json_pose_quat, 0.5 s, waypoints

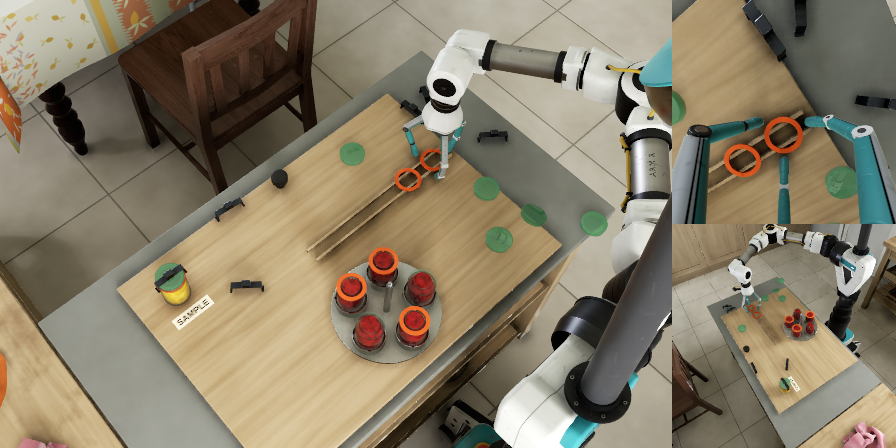R 599 -336 27, 0 0 -100, -90 -44 0, 73, tips 0 -43 200, 37 21 200, -37 22 200. Base. Camera 31 465 1461, 36 -32 -88, -67 -75 0
{"arm": {"position": [0.599, -0.336, 0.027], "rotation": [0.000, -0.848, 0.530, 0.000], "gripper": 0.073, "thumb": [0.000, -0.043, 0.200], "index": [0.037, 0.021, 0.200], "middle": [-0.037, 0.022, 0.200]}, "base": [0.000, 0.000, 0.000]}

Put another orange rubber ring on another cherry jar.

{"arm": {"position": [0.600, -0.336, 0.025], "rotation": [0.000, -0.848, 0.530, 0.001], "gripper": 0.070, "thumb": [0.000, -0.040, 0.200], "index": [0.035, 0.020, 0.200], "middle": [-0.035, 0.020, 0.200]}}
